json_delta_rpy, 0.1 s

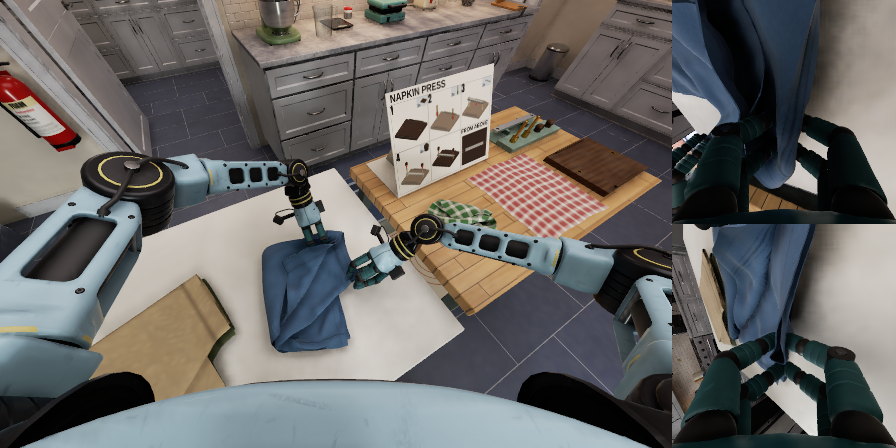R 349 -51 62, -25 69 -68, 23 -64 -74, 0, tips 18 -10 129, 19 5 127, -19 5 128, -19 -5 128. L 472 50 46, -36 -28 -89, 89 20 -42, 0, tips 18 8 128, 19 -8 129, -19 -10 130, -19 6 128. Base. Head 0 54. Camera 127 -2 620, 58 0 -81, 0 -100 0

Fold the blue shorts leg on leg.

{"left": {"rotation": {"roll": 0.3, "pitch": 0.3, "yaw": -0.2}}}
